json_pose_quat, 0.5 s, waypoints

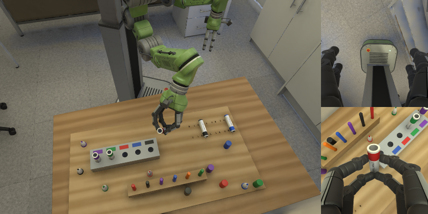R 288 -593 165, -15 -55 -82, -96 27 0, 15, tips 19 -16 146, 18 15 145, -18 6 143, -18 -6 143. L 384 60 79, 0 0 -100, 0 -100 0, 126, tips 18 74 147, 18 -74 147, -18 -74 147, -18 74 147. Base. Camera 354 -933 831, -13 53 -84, 96 26 2
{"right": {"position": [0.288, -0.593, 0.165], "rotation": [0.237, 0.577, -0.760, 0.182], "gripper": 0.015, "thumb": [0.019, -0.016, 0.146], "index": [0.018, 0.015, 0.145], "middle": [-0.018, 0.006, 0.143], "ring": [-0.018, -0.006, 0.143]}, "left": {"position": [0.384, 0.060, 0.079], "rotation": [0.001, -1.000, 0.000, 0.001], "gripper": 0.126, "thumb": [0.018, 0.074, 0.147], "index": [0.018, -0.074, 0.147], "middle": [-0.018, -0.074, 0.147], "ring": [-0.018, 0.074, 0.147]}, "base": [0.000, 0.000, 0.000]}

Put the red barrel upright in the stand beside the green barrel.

{"right": {"position": [0.181, -0.672, 0.134], "rotation": [0.446, 0.402, -0.766, 0.231], "gripper": 0.001, "thumb": [0.019, -0.005, 0.142], "index": [0.018, -0.001, 0.139], "middle": [-0.018, -0.001, 0.140], "ring": [-0.018, 0.001, 0.140]}, "left": {"rotation": [0.000, -1.000, 0.000, 0.000]}}
